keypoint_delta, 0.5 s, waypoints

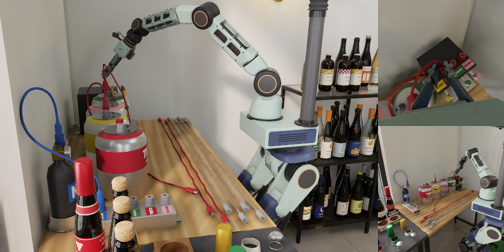R -397 263 1737, -63 76 13, 19 -1 98, 16. Base. Camera 551, 0 29 96, 100 0 0

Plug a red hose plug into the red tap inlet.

R500520501502499506499500491 B500500500
